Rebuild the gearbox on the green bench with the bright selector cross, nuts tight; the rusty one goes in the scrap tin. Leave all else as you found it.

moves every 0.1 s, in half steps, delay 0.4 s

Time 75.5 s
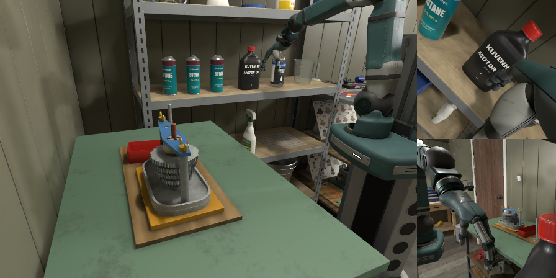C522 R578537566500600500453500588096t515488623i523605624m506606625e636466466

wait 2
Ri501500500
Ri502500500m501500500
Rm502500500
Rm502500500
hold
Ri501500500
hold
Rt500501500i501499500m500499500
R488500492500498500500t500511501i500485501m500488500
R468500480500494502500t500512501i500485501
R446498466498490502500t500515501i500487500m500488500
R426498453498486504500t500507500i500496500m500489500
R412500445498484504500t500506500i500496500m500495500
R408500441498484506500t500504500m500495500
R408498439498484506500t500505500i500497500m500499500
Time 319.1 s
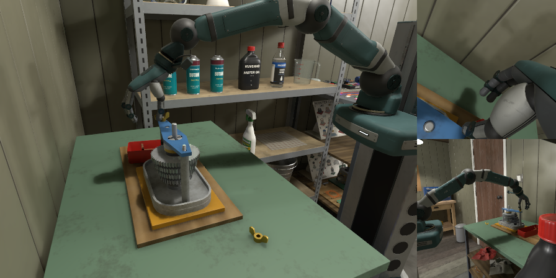C522 R458550412500600500402500478048t520514624i524577625m507577625e571485441

R496502520500500500500t485512498
R498502498 B500500500
Rt479511498
Rt480511497
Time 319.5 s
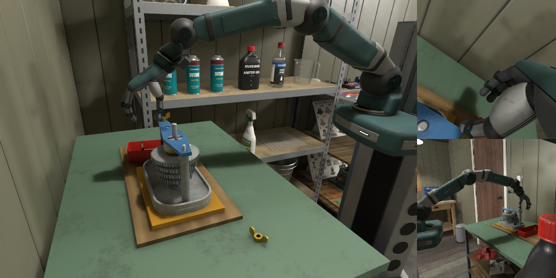C522 R457550413500600500402500480048t525514625i524577625m507577625e570486442

Rt479511497
Rt478512496
Rt477512496
R498498500t477512496
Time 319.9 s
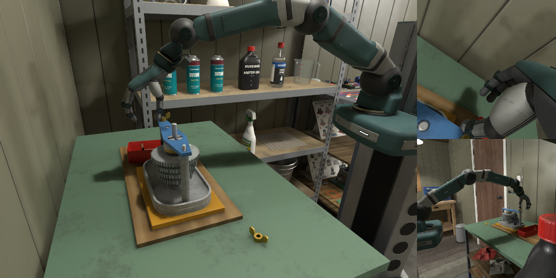C522 R458550413501600499402500481046t523516625i524577625m507577625e570486442

R504494494502496500500t476512495
R506480492t477512495
R502456496
R500432500t482509496
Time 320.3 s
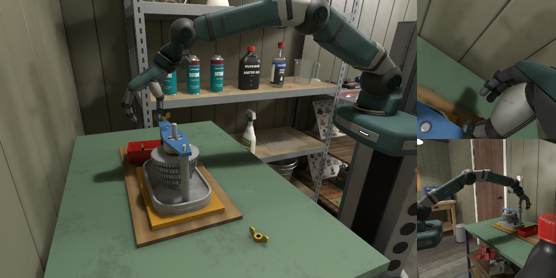C522 R458550412501600499402500481046t520516624i524577625m507577625e570486442

R502416502t483508496
R520426480502494500500t508494502
R546446452502490500500t514491504
R565472437500488500500t514491503
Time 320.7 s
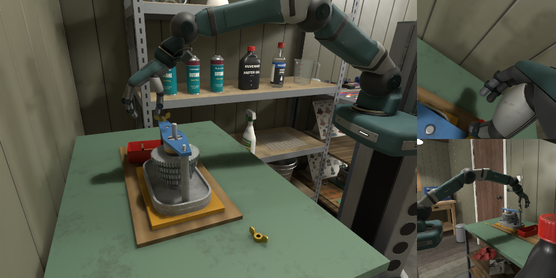C522 R459544411500600499402500479039t505523623i524577625m507577625e572484441

R575502431500486500500t510495502
R577524429500486500500
R577532431500486498500
R575534433500486498500
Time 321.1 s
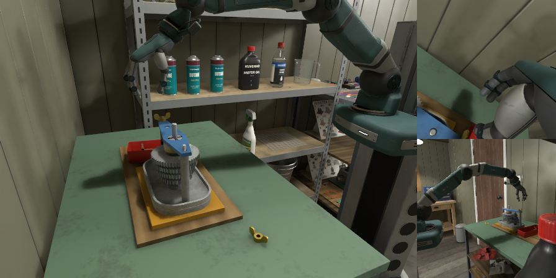C522 R465530405500600500403500475042t508520623i524577625m507577625e576478440

R575534431500486500500
R577532429500484500500
R577532429500484500500
R577532429500484498500
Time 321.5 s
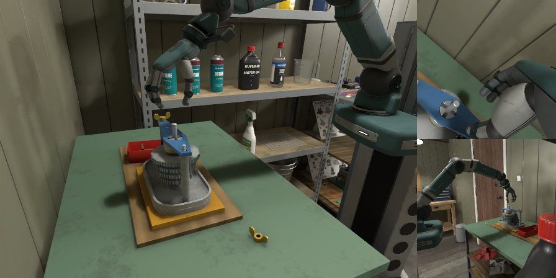C522 R482535391500600500407500464045t515517625i524577625m507577625e587468437

R577532429500484498500
R577534429500484500500
R577538429500482500500
R575544431500482500500
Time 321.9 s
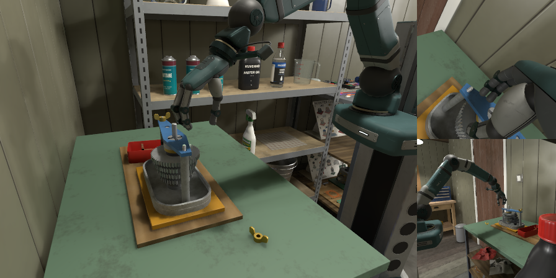C522 R498543376500600499412500453045t515517625i524577625m507577625e595463433

R571552435500484500500
R562566443500486498500
R550580452500490498500
R532590468498494500500
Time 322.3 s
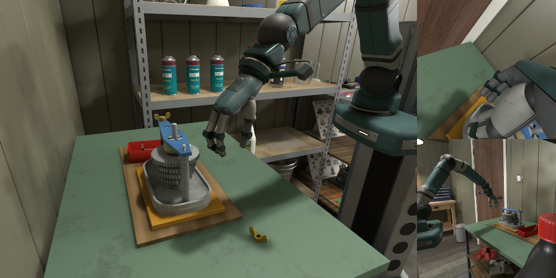C522 R515551361500600500419500442045t515517625i524577625m507577625e601461429

R516596484498496500500
R506574496
R502536498
hold
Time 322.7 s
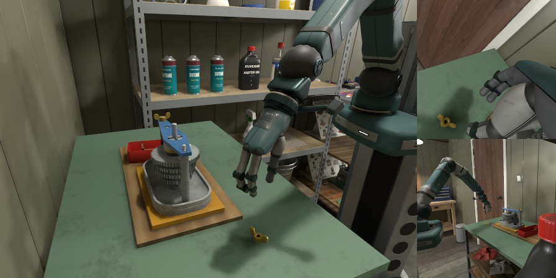C522 R527566350501600500424500435045t515517625i524577625m507577625e601464422

hold
R500498500500500500500
R500506502
R498526502
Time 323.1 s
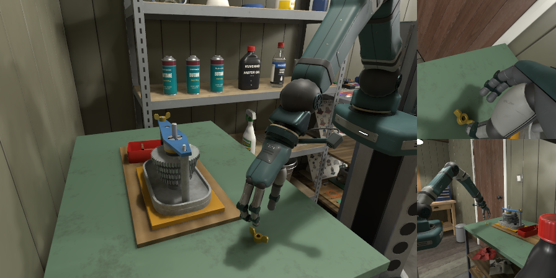C522 R528579349501600499425500434045t515517625i524577625m507577625e597470417

R496540502502498502500
R496530502
R500510502
hold
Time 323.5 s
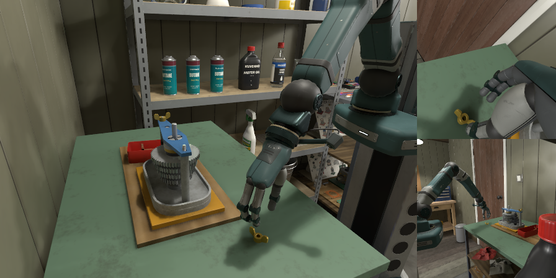C522 R528580349500600499425500434045t515517625i524577625m507577625e597470417

R500500500
Rt500502500
R500514500t500506500i500490501m500490501
R500536500
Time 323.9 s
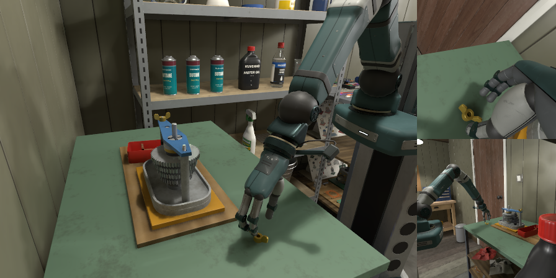C522 R527585350500600500426500433045t515517625i524577625m507577625e595473415

R500546498t500505500i500495500m500495500
R500540498t500505500i500497500m500497500
R500522500500500500500t500501499i500498499m500498499
R500508502t500504499i500495499m500496499
Rt501507498i500495498m500496498
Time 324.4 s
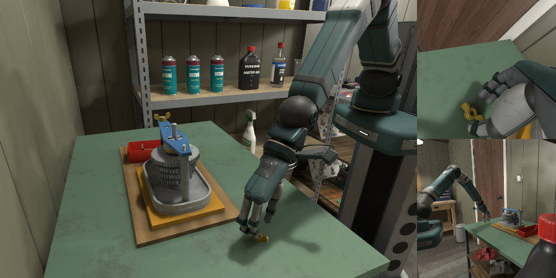C522 R527588350500600500426500433034t515521625i524570626m507570626e593475414

Rt501509498i499496499m500496499
Ri499494499m500496499
R500500500
Rt500505499i500495499m499496499
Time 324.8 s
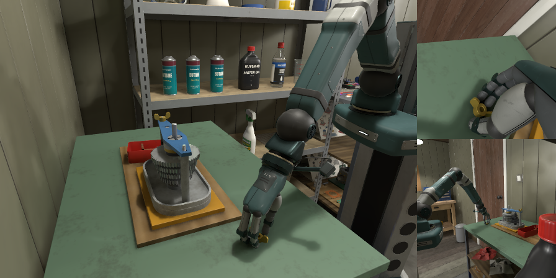C522 R527594349500600500426500433027t515524624i524567625m507567625e592478412

Rt500503500i500498500m499498500
Rt500500501m500499501
R500490500
R500474500t500501500
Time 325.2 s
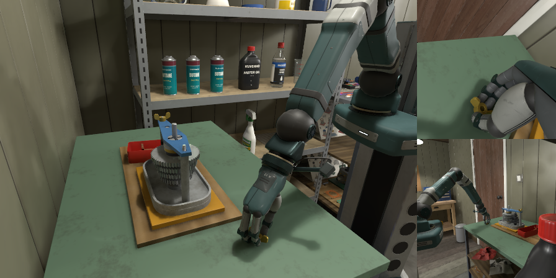C522 R527594350500600500426500433014t516532622i523561624m507562624e591478412

R498452500t500501500i500500501
R496432502t500503500i500498501m500498500
R486420508500504500500i500498500
R472416516500506500500i500496499m500497499
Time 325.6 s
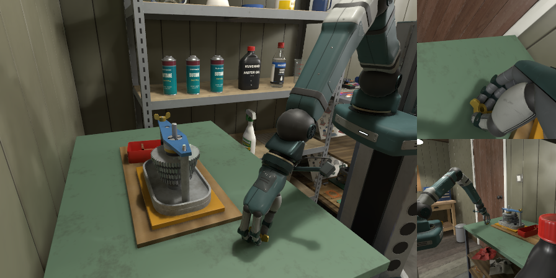C522 R527594349500600500426500433014t516532623i523560624m506561624e592477412

R454420522500508500500t500505499m500497499
R442426528500510500500t500506498m500497499
R434432531500512500500t500507498m500497499
R432430533500512500500t501508498i499496499m500495499
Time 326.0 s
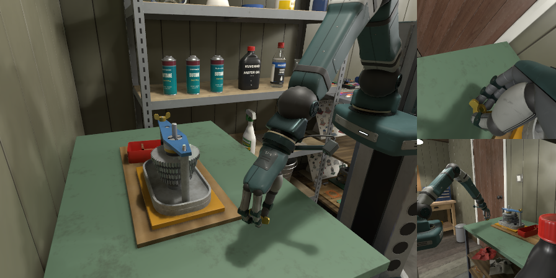C522 R526580350500600500425500434013t516532624i523559625m506561625e596471417

R430430535500512500500
R428430535500512500500
R432434533500510500500i500496499m499495498
R436440531500508500500
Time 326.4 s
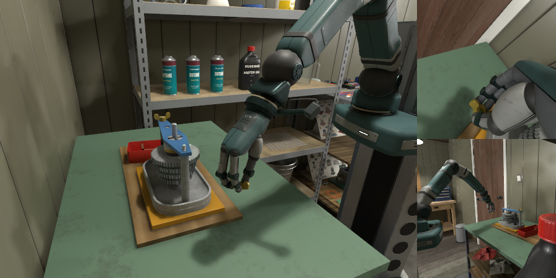C522 R514564355500600500420500440011t516533624i524558625m507560625e596467422

R444454530500508500500
R450470526500508500500
R464494520
R486522510
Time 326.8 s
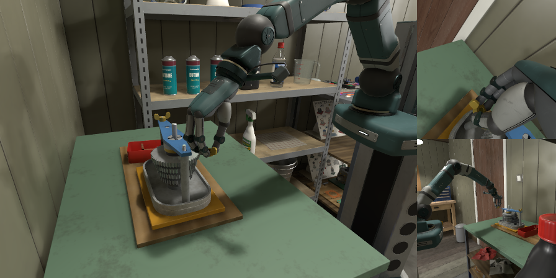C522 R499549362500600500415500447011t516533624i523558625m507559625e592468426

R496526502
R500516502
R500508502
hold
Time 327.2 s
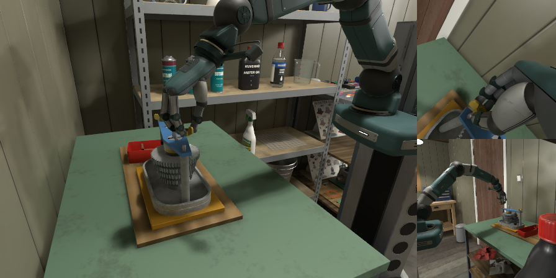C522 R489542367501600500413501451011t516533624i524557625m506559625e588471427

hold
hold
R498500500
R496504498
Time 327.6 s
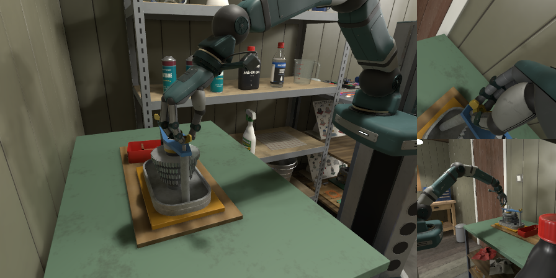C522 R489546368500600500413500451011t516533624i524557625m506559625e587472427

R498508498
R500510498
R500508500
R500508500
R500506500
